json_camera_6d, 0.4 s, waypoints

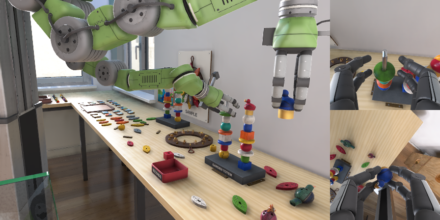R 231 -16 465, -1 98 22, -42 20 -89, 17, tips 19 -15 144, 18 18 145, -18 13 144, -18 -17 145. L 237 -6 946, 71 39 59, 57 19 -80, 60, tips 18 38 147, 18 -38 147, -18 -38 146, -18 38 147. Base. Camera 1191, 1 -98 -22
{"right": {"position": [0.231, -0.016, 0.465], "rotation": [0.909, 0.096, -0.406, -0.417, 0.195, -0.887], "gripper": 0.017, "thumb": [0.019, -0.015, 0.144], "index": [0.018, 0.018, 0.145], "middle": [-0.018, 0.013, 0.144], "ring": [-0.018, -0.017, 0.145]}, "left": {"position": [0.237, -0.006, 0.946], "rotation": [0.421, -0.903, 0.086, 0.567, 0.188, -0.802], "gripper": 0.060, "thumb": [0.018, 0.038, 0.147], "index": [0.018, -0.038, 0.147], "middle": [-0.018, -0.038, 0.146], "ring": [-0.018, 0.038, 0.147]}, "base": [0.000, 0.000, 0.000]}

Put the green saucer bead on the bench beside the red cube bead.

{"right": {"position": [0.229, -0.017, 0.465], "rotation": [0.909, 0.097, -0.406, -0.418, 0.196, -0.887], "gripper": 0.002, "thumb": [0.019, -0.009, 0.142], "index": [0.018, 0.001, 0.139], "middle": [-0.018, 0.007, 0.143], "ring": [-0.018, -0.001, 0.138]}, "left": {"position": [0.243, -0.005, 0.951], "rotation": [0.421, -0.903, 0.086, 0.565, 0.187, -0.804], "gripper": 0.040, "thumb": [0.018, 0.027, 0.146], "index": [0.018, -0.026, 0.146], "middle": [-0.018, -0.026, 0.146], "ring": [-0.018, 0.026, 0.146]}, "base": [0.000, 0.000, 0.000]}
